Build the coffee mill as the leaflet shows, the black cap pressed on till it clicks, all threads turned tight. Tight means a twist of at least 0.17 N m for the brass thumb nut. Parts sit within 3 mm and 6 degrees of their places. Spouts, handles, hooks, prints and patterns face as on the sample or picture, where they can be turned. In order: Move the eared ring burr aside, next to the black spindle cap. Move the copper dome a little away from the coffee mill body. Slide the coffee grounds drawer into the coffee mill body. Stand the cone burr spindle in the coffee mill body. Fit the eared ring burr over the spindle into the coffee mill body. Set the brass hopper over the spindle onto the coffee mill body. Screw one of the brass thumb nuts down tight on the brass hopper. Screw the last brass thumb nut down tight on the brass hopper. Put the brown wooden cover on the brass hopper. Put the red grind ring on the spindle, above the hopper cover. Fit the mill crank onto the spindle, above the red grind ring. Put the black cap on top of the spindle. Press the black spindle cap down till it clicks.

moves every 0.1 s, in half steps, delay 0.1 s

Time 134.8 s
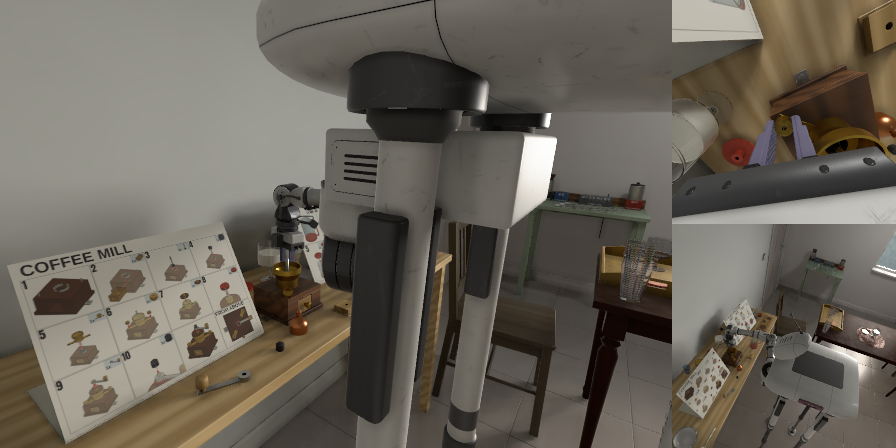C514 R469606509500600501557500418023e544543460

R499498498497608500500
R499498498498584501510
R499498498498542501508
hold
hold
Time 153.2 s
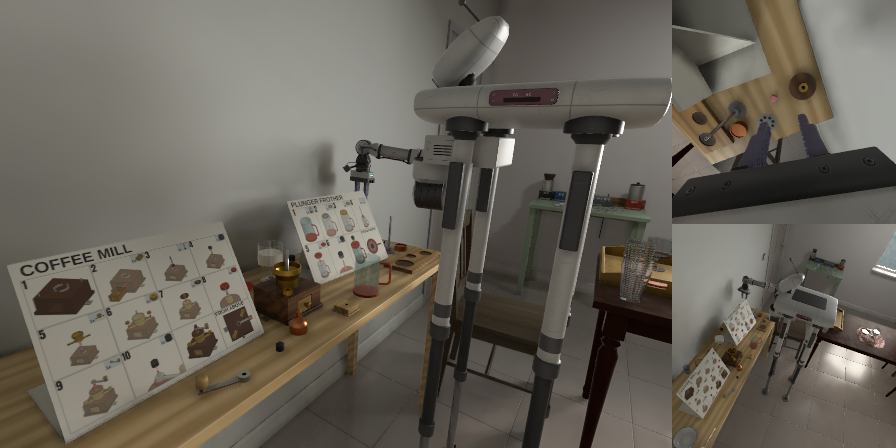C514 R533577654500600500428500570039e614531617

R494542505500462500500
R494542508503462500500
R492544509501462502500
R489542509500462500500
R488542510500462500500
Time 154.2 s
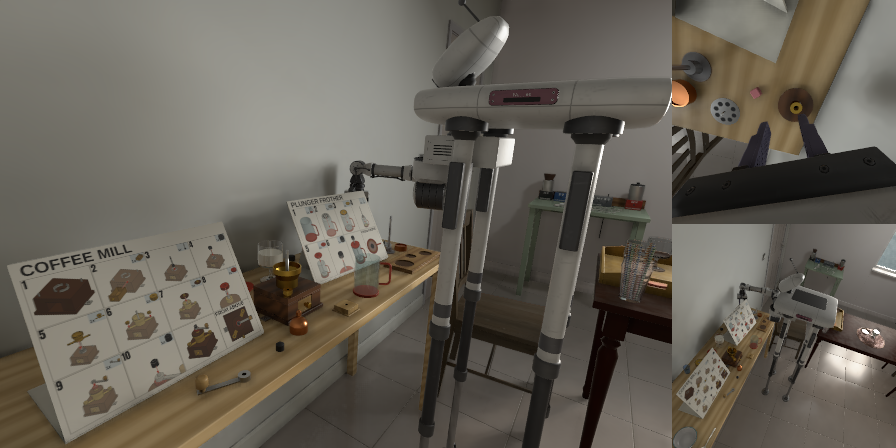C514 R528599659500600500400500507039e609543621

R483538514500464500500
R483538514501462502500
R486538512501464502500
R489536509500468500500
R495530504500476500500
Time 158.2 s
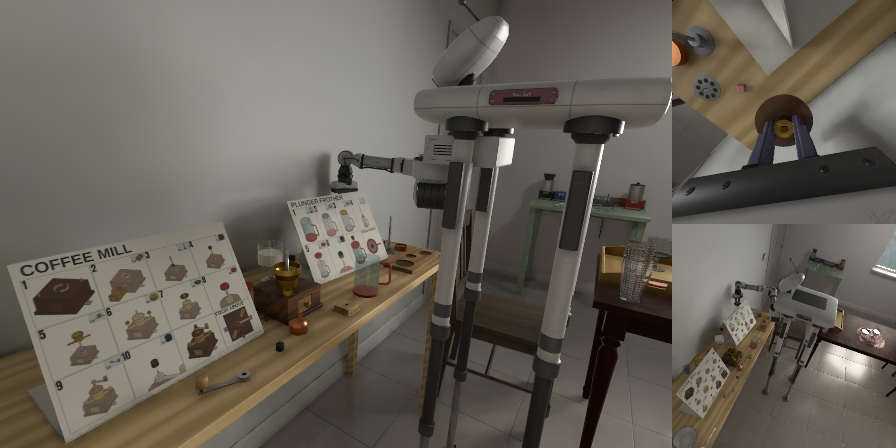C514 R513585648500600501408500461024e600536623

R464422436
R463424432
R465428428
R465434422
R465438419
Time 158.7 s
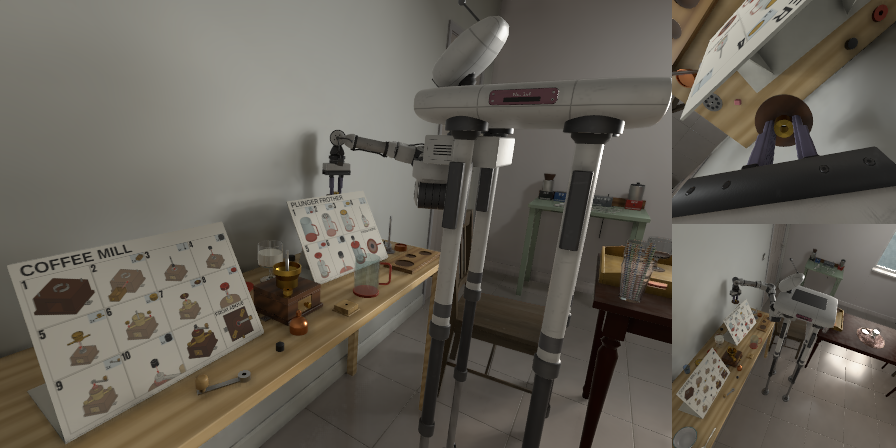C514 R503564629500600501408500461024e592524622

R467446415
R467452409497498500500
R469462405
R471470401
R473480397
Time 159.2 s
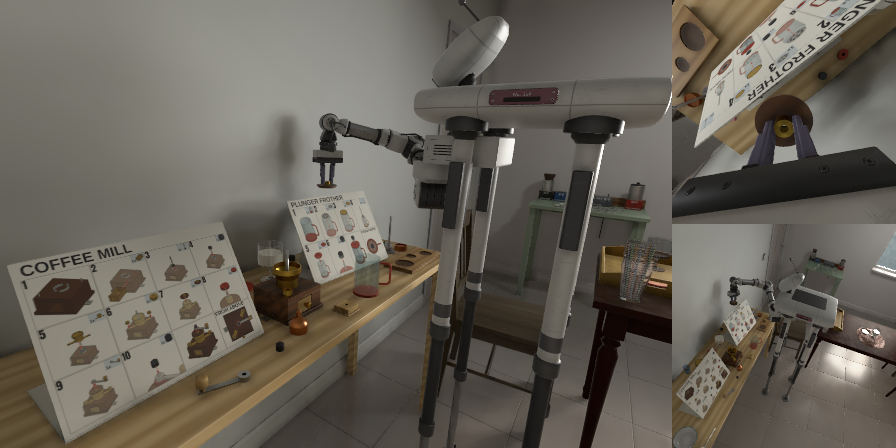C514 R494551605500600500408500460024e581515620

R476488395
R478498395
R478502395
R480506393
R481510395e430502486
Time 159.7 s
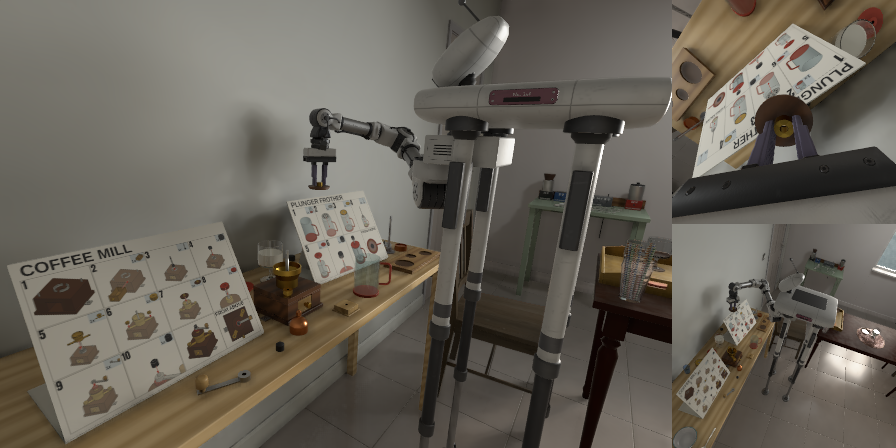C514 R487549576500600500408500460024e568508617

R481514395e425510486
R481516395e424504478
R481518395e413516475
R483522396e413516469
R481526398
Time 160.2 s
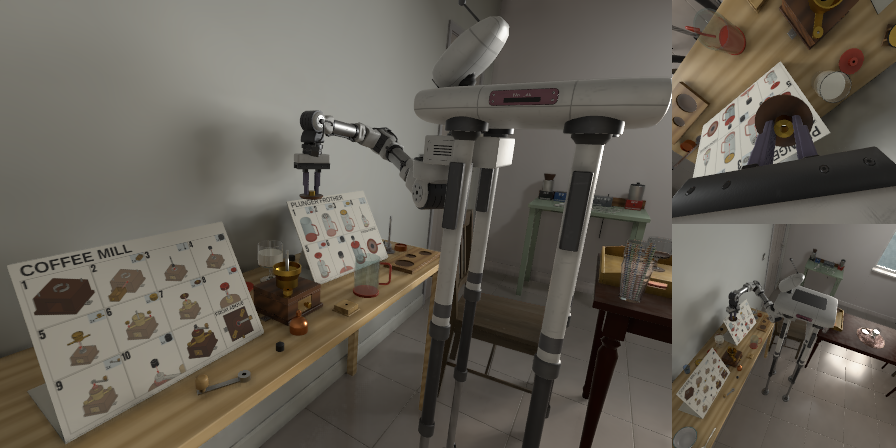C514 R482554547500600500408500460024e547509612

R481526398e414512455
R483526396e409526452
R481530398499500498500e415518444
R480532399
R481534398
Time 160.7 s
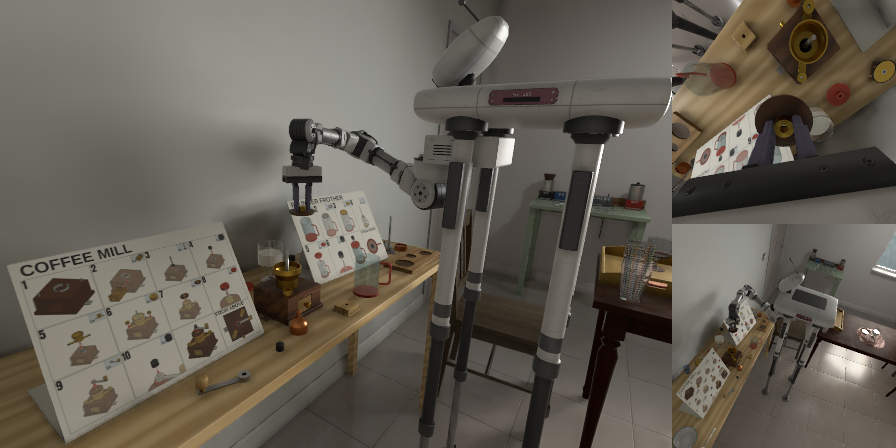C514 R477561520501600500408501460024e524513599

R482536399
R481538403
R484542416
R487542432
R493538461
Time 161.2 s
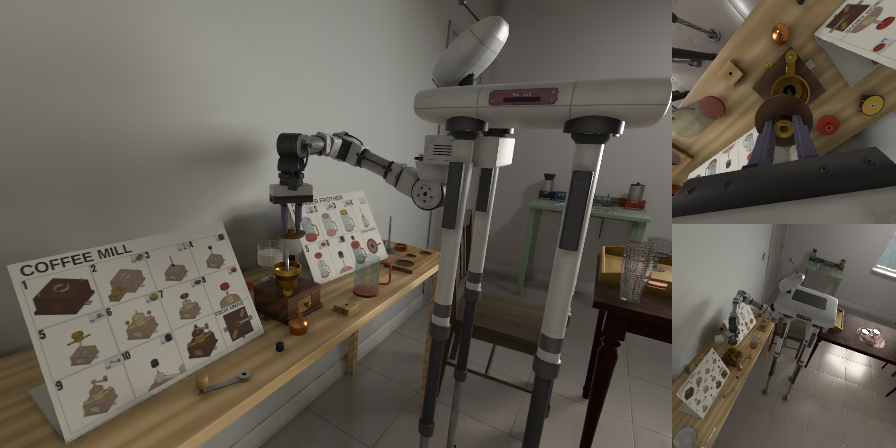C514 R472573493500600500408500460024e505515577

R497530484
R499516498
hold
hold
hold
R496508501
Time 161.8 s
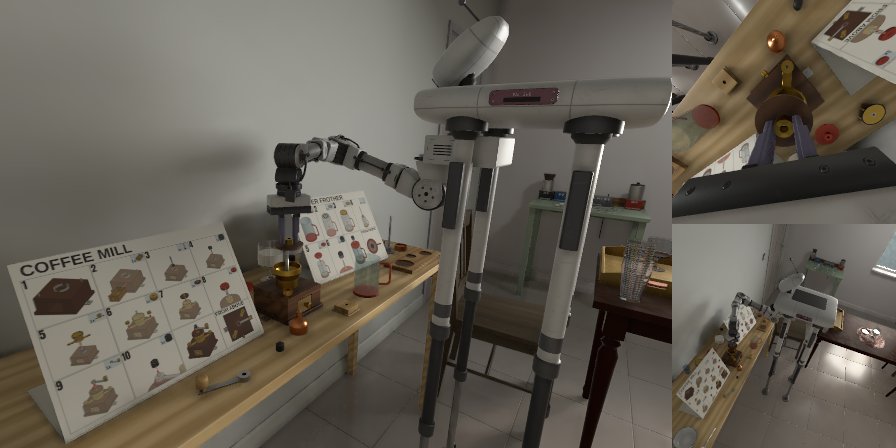C514 R471577491500600500408500460024e504517575

R493518504
R494520502
R497520500
R500534500
R500546500
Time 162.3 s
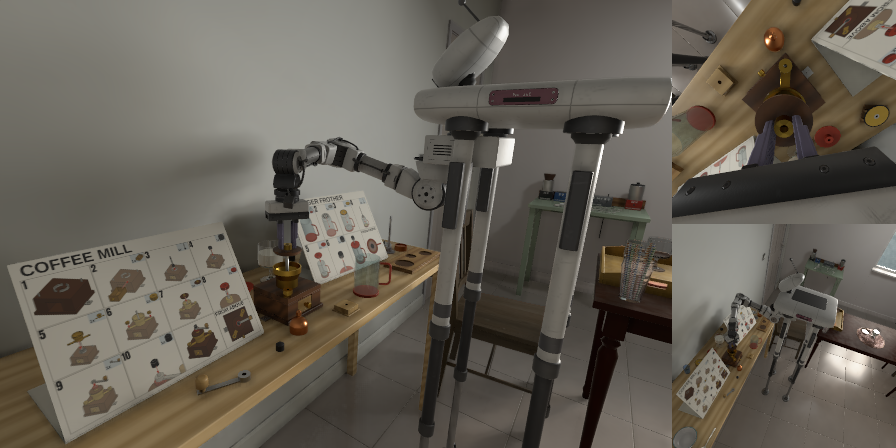C514 R470582491500600500408500460024e503519575

R502546499
R500536500
R500526500
R500518500
hold
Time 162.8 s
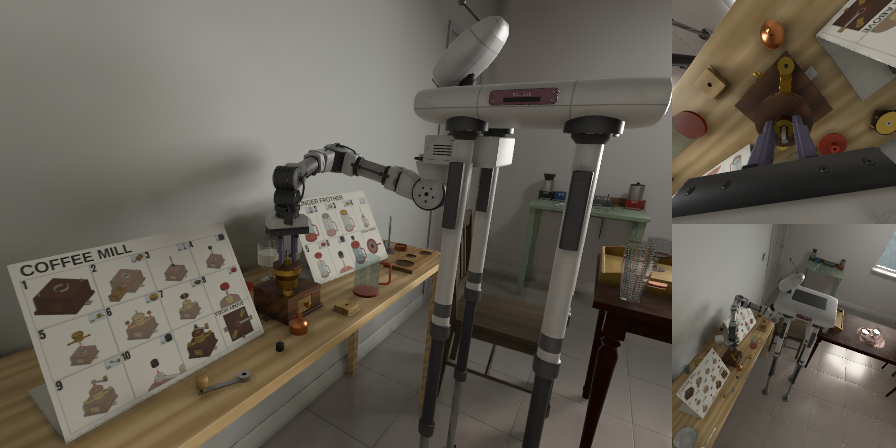C514 R470592491500600500408500460024e501524575

R500502500
hold
hold
R500500500500500500516
hold
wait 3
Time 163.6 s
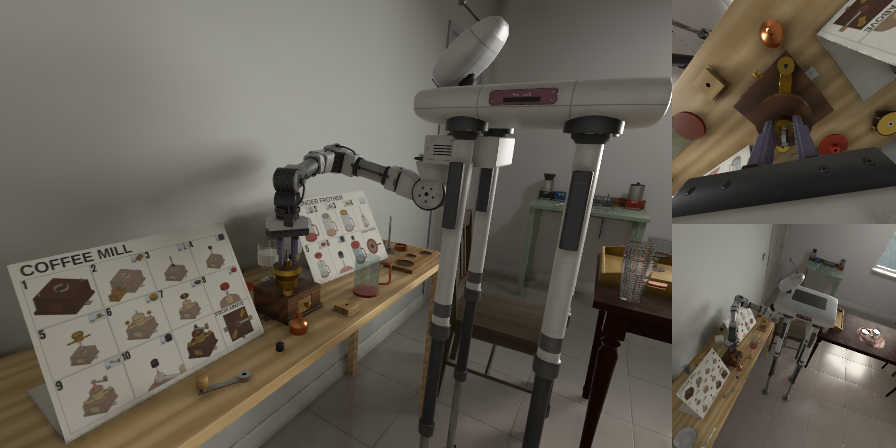C514 R470593491500600500408500460031e501525575

hold
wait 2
R500484500
R498466504
R492458518
R481462537
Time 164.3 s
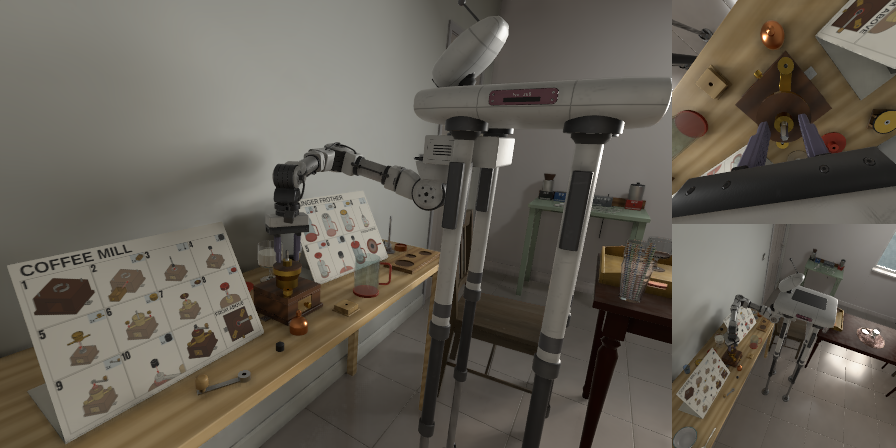C514 R470590492500600500408500460040e502523576

R466472565
R455482586
R446490594500498500500
R443496593500494500500
R439500592501492502500
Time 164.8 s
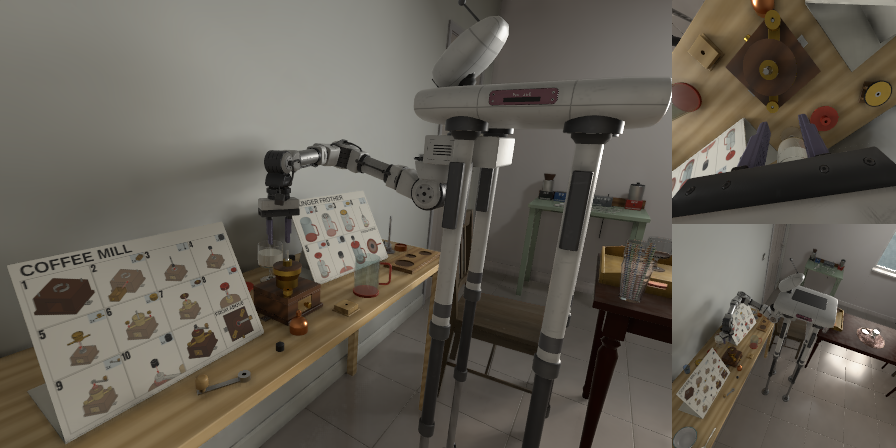C514 R460583510500600500408500460040e509522586

R438504590503492500503
R440508590503490500500
R443512593501490502504
R454518597501492502500
R468526598501492502500
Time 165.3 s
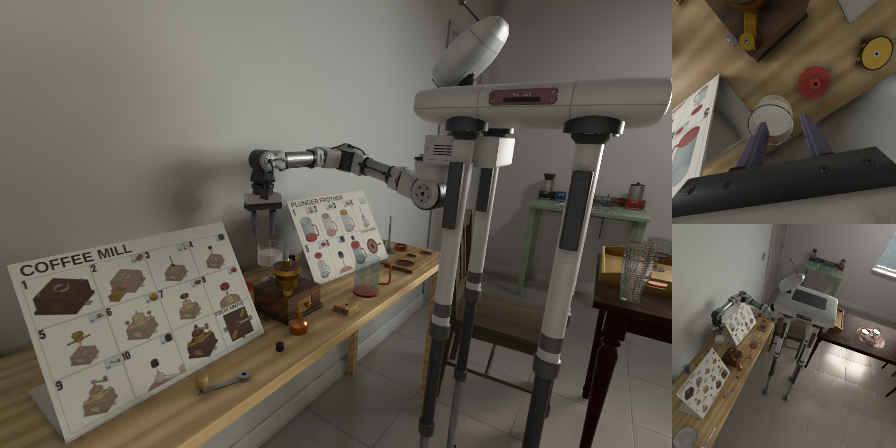C514 R444584535500600501412500452044e513526593

R486542594501490502500
R502558585501490502500
R516572565
R523576546500498500503
R522560526
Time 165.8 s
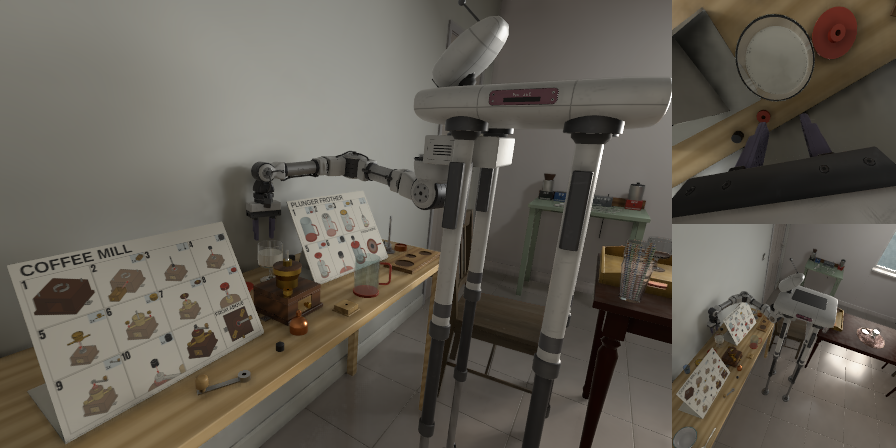C514 R442597558499600501416500446044e520533603

R516540513
R510520505
hold
hold
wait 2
Re500480497
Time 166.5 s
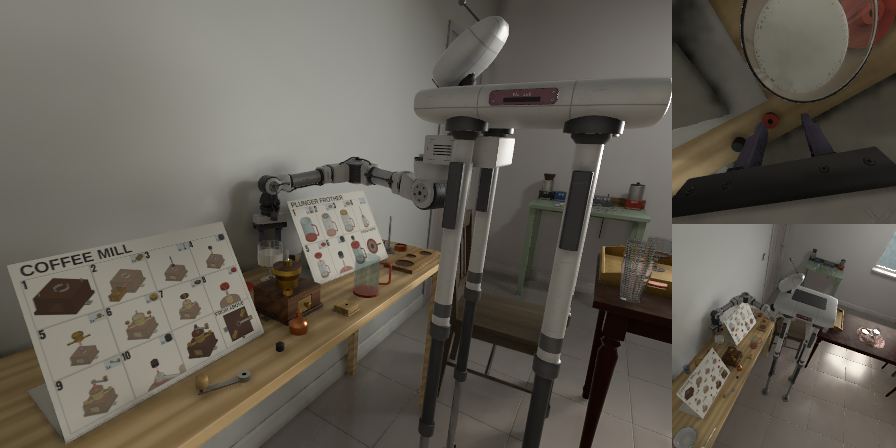C514 R446607562499600501416500445047e524538606

R499500498e497454490
Re493438482
Re496434480
R500500500e496436477
Re495438473
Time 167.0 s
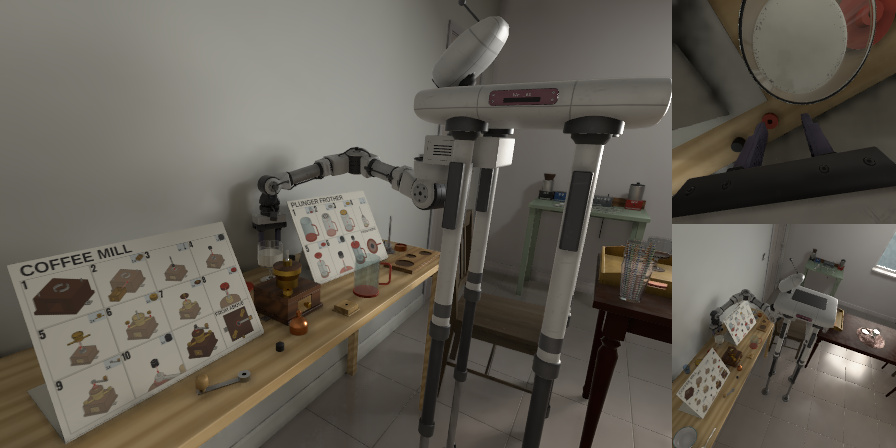C514 R445607562499600501416500445047e523526603

Re492442470
Re495462478
hold
hold
R502510509501496502500e505516512
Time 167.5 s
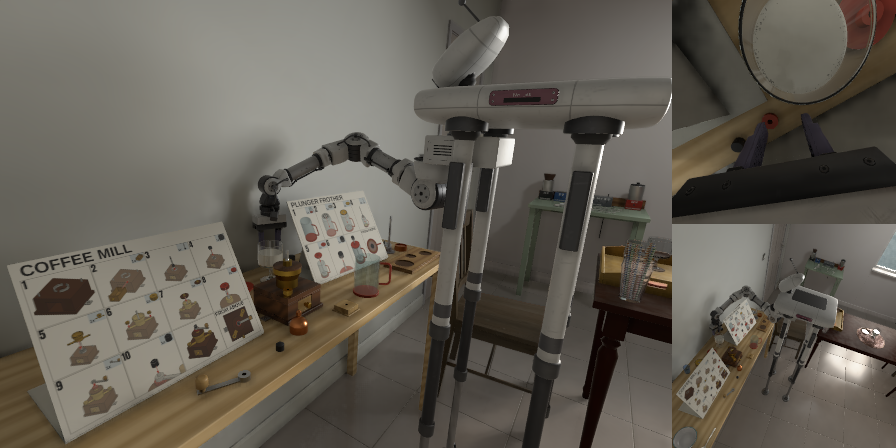C514 R446607562499600501416500445047e521514597

R504522517501492502500e510532523
R506532526501484502500e511534525
R508538530503476503500
R508540530503470503500
R508536528503468503500
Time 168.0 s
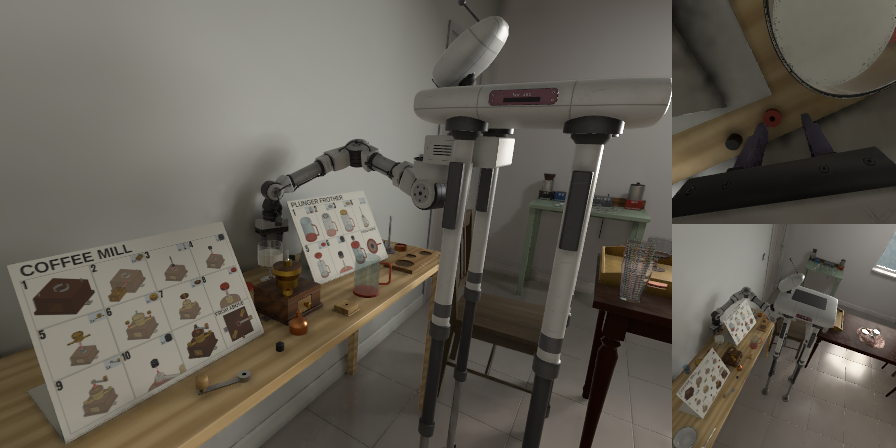C514 R447613567498600503423500436047e524520602

R507530523501470502500
R504522517501474502500
R502516512501480502500
R501510507500488500500
R501504504500494500500
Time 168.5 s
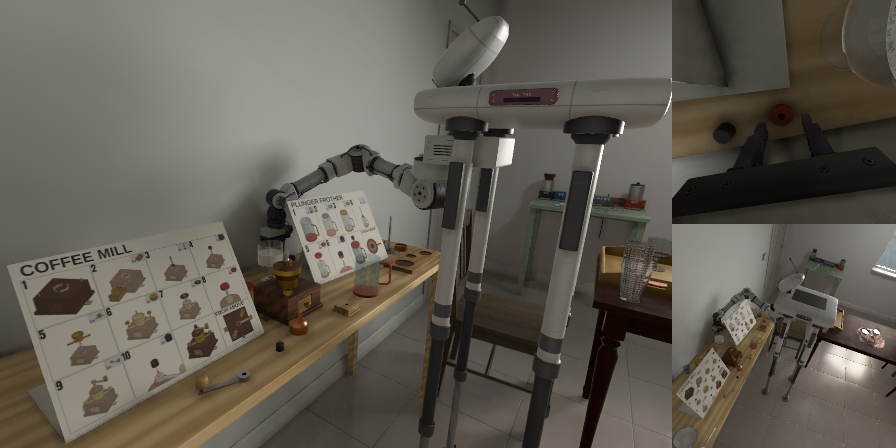C514 R448620573495600503442500418047e526525605

R500500503
hold
hold
R502510499
R502520499
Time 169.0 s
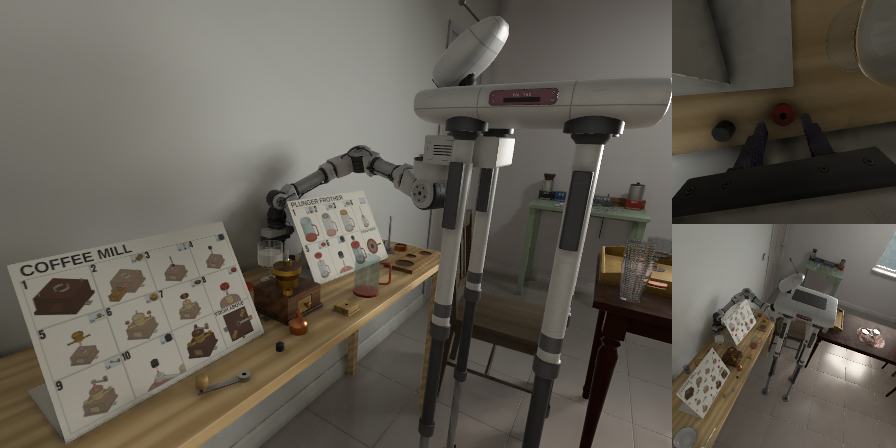C514 R448621573495600503444500417047e526526606

R502524499
R502522499
R500514500
hold
hold
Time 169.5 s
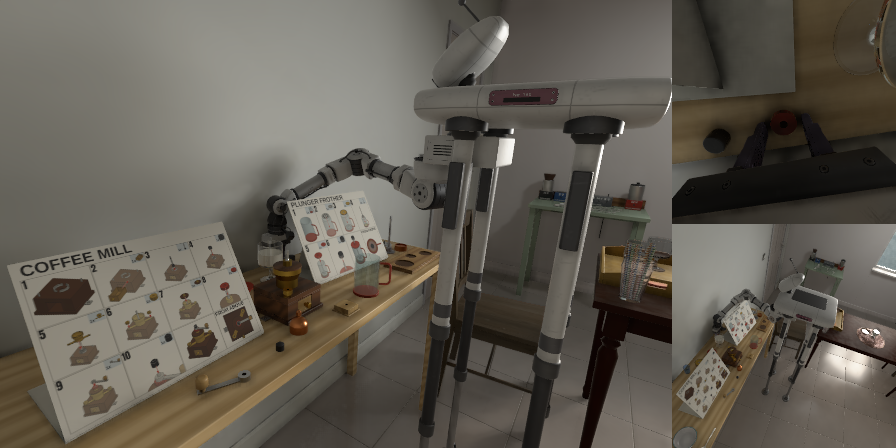C514 R449626573496600503444500417047e525529606

hold
R500500500500500500460
R500500500500500500460
R500500500500500500460
hold
hold
R500500500500500500465
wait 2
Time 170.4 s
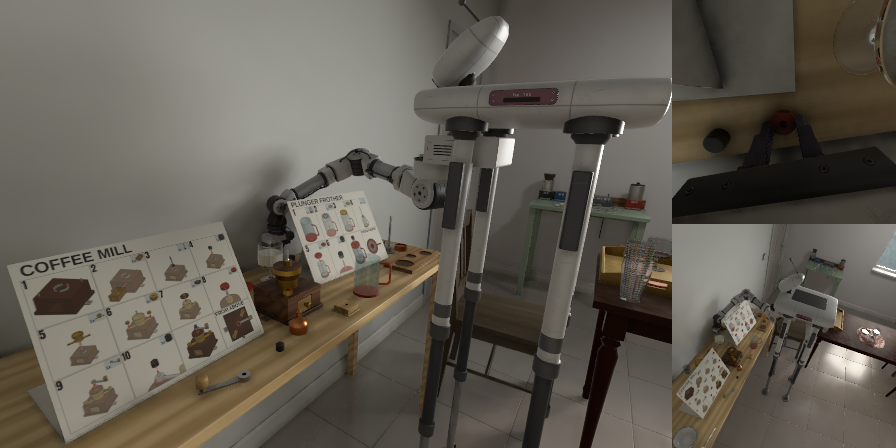C514 R449626573495600503444500417032e525529606

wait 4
R499484498
R500466497500504500500
R499460490499516498500
R497464481499528498500
R492464475499534498500
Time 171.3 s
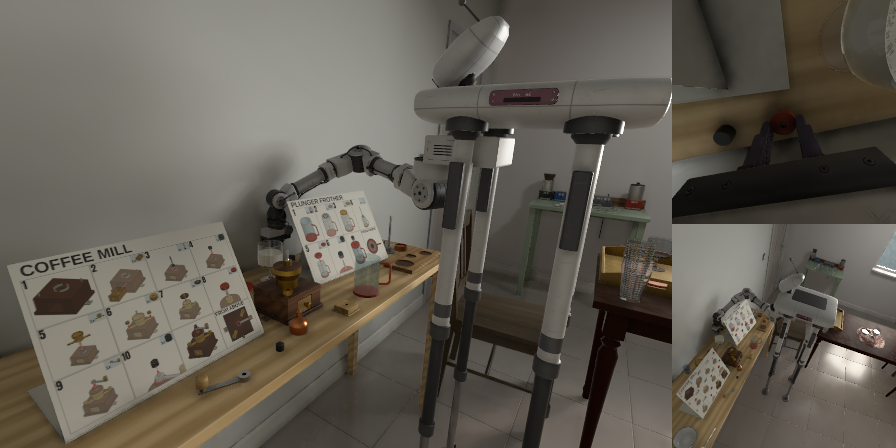C514 R448619572496600503438500422032e526525605

R492460470497536497500
R490448461496534495500
R484434453497530497500
R476418460499518498500e485480479
R471408467e487486482
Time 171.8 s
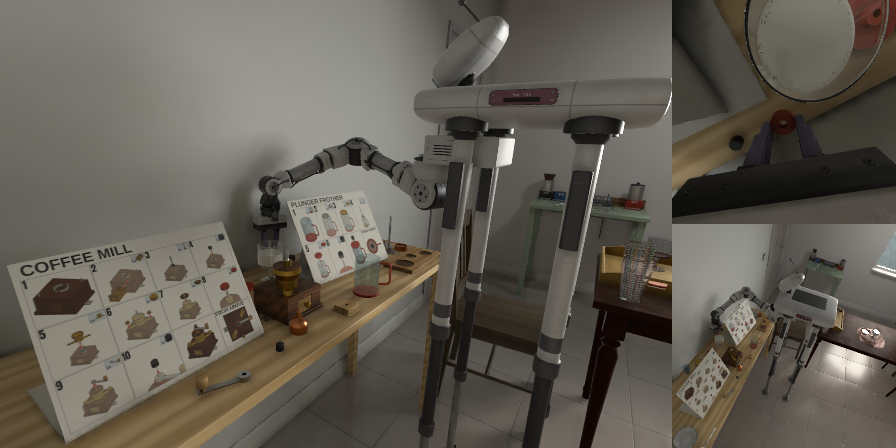C514 R445605562499600502417500444032e522518600

R473412460500498500500e482498482
R479420442503496500500e477492473
R492438423503496500500e472498471
R506454405501494502500e471506472
R522468400501494502500e475498471
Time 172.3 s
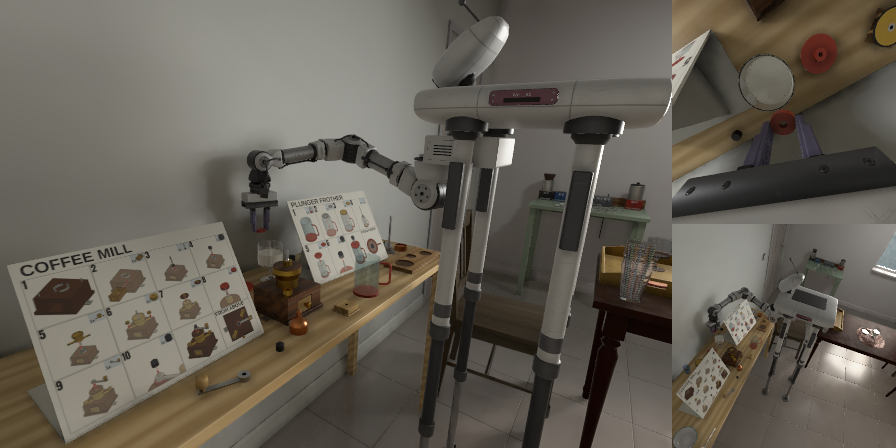C514 R440584546498600503418500443032e517516594

R535476402501496502500e479496473
R547478407501496502500e483502480
R557480412500496500500e487496482
R563482414500496500500e484502482
R565482413500496500500e479512478
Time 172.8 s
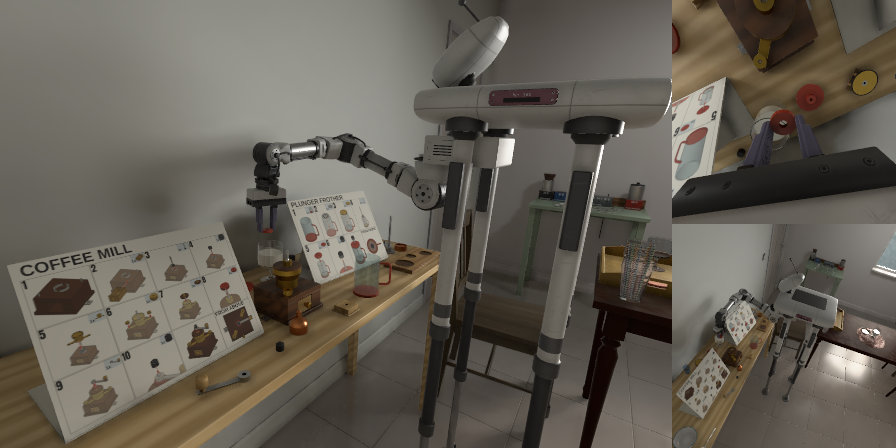C514 R452577520497600504421500439032e512516587

R562486413e477504470
R558492411
R551502415
R543514427
R526526454
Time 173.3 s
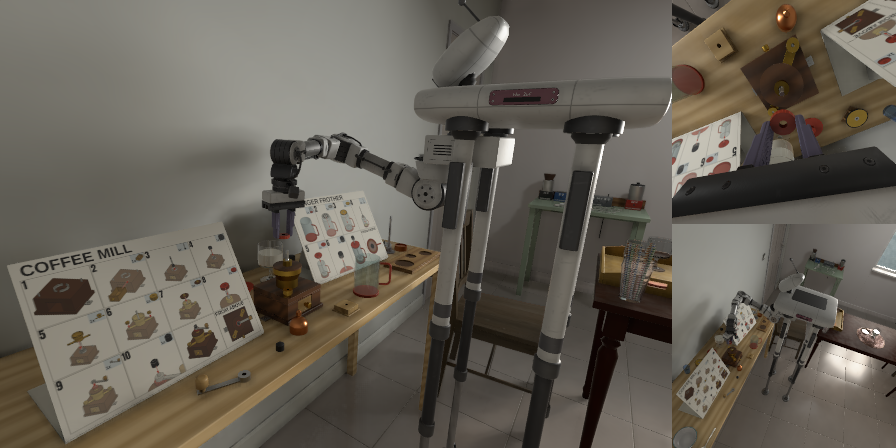C514 R467576496496600504421500438032e506515578

R512530480
R503518495
hold
R500500500
hold
R500502500
R500506500
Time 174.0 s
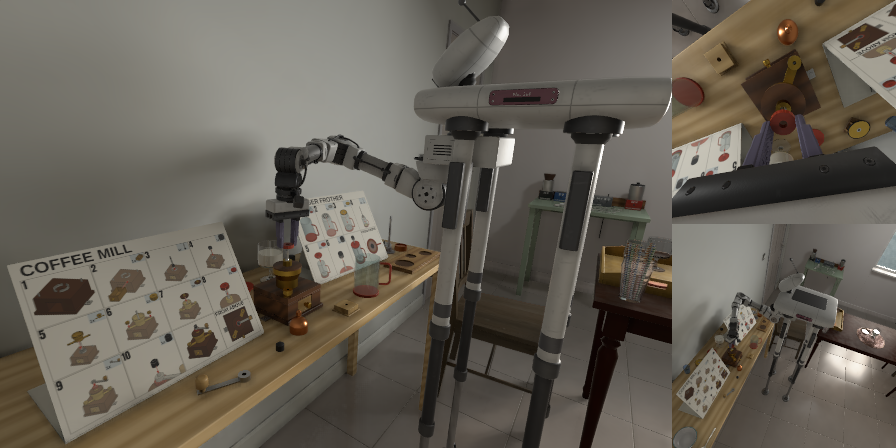C514 R470580492496600504421499438032e503517574

R500510500
R498510501
R498510501
R500510500
R500510500
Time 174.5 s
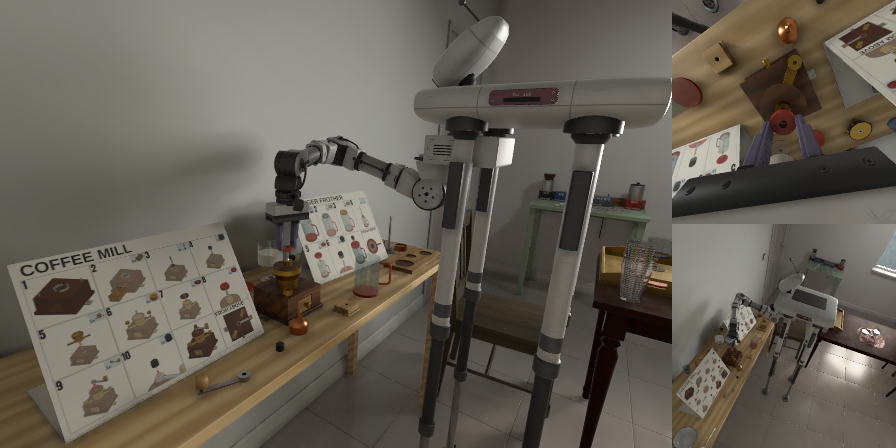C514 R469583492496600504421500438032e503518575

R500510500
R500512500
R499512498
R499510498
R500510500
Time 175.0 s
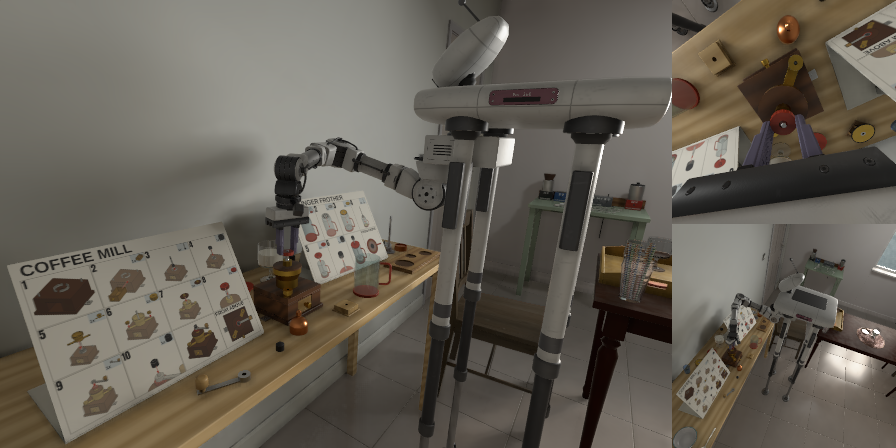C514 R469586492497600504422500438032e502519574

R500512500
R500512500
R500510500
R500510500
R500510500
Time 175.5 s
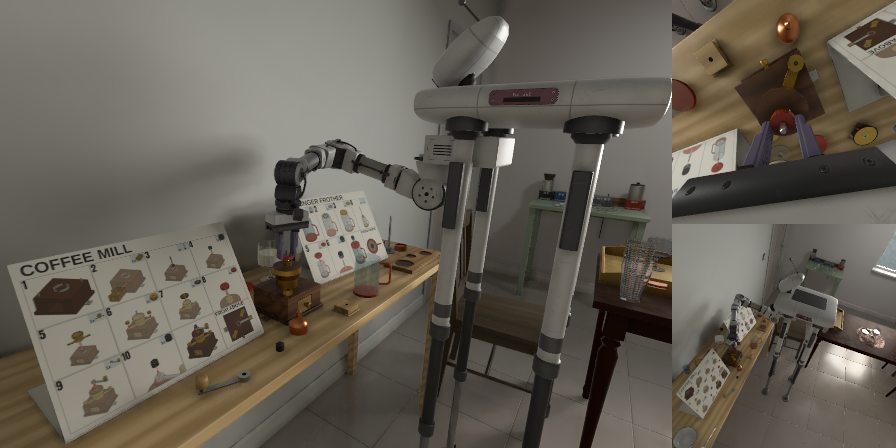C514 R469589492496600504421499438032e502521574

hold
hold
R500502500502500499515
hold
R500502500500500500500
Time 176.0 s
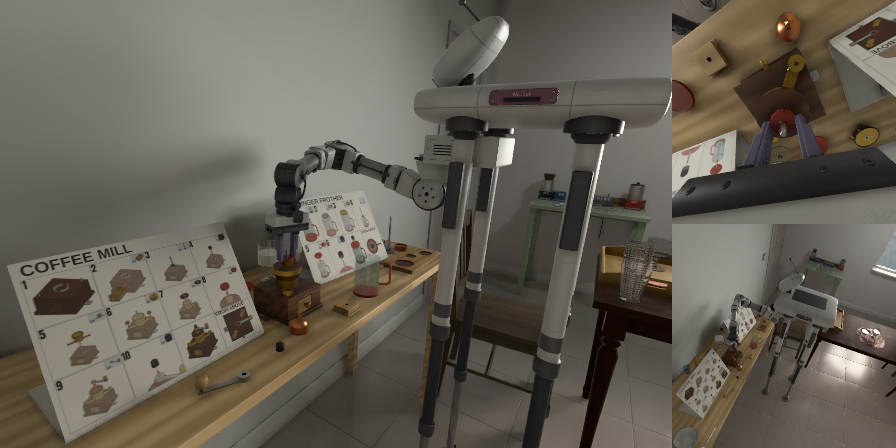C514 R469590492497600504421500438032e502521574

hold
hold
hold
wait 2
R500482500
R503466497
